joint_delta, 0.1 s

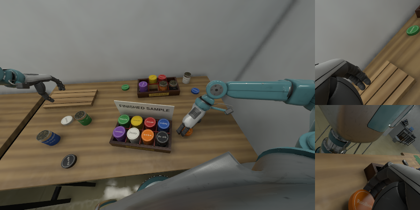R joints 68 76 -84 126 106 -57 -68, 298 -237 47, 0 0 -100, -27 96 0, 48, tips 15 15 124, 21 78 125, 4 78 125. L joints 94 46 -90 66 91 -50 -4, 657 316 143, 0 0 -100, -92 38 0, 65, tips 15 -7 125, 22 -87 125, 4 -86 125. Torso joints 306. Base. Head -20 51. Camera 140 -26 515, 58 -22 -78, -35 -94 0

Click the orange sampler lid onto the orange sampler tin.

R503502503502503496502485t501512498i499490499m500495499 L500500500500500500500501t500500500m500500500 B500500500
